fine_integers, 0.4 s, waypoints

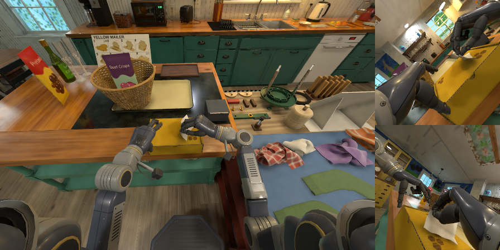R 462 16 133, 19 84 -51, 26 46 85, 0, tips 16 41 124, 24 53 125, 6 52 126, -10 43 56, -22 42 51. L 440 139 115, 59 -4 -81, -77 27 -58, 96, tips 15 12 123, 24 -104 125, 6 -106 125, -10 -40 66, -21 -39 60. Base. Head 0 49. Camera 110 0 578, 65 0 -76, 0 -100 0
46204,1580,13343,5035,26503,15401,0,1610,4144,12370,2366,5255,12495,625,5196,12554,-987,4319,5570,-2186,4198,5071,44032,13869,11542,-15609,20916,-5603,9600,1487,1208,12287,2393,-10444,12477,611,-10640,12543,-978,-4007,6565,-2137,-3907,5977,0,0,0,-2,8608

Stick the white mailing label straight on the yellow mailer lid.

46206,1579,13340,5036,26505,15398,27,1883,5484,11876,2171,4549,12282,610,4589,12340,-998,4345,5553,-2151,4198,5069,44024,13868,11547,-15610,20920,-5592,9600,1491,1218,12284,2386,-10489,12467,608,-10658,12540,-981,-4011,6562,-2114,-3907,5992,0,2,1,-15,8609
